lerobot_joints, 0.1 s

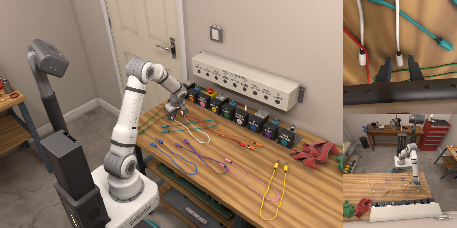R joints -12 30 109 34 40 -100, 557 189 20, 3 37 -93, -100 8 0, 30. Torso joints 382. Base. Camera -434 -910 1110, 54 60 -59, 69 -71 -9
{"j1.pos": -12.1, "j2.pos": 29.6, "j3.pos": 109.4, "j4.pos": 34.2, "j5.pos": 39.7, "j6.pos": -99.7, "grip.pos": 27, "t1.pos": 382.1, "forward.pos": 0.0, "left.pos": 0.0, "turn_left.pos": 0.0}

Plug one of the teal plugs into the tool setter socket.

{"j1.pos": -12.1, "j2.pos": 30.1, "j3.pos": 109.5, "j4.pos": 34.6, "j5.pos": 39.2, "j6.pos": -100.2, "grip.pos": 27, "t1.pos": 382.2, "forward.pos": 0.0, "left.pos": 0.0, "turn_left.pos": 0.0}
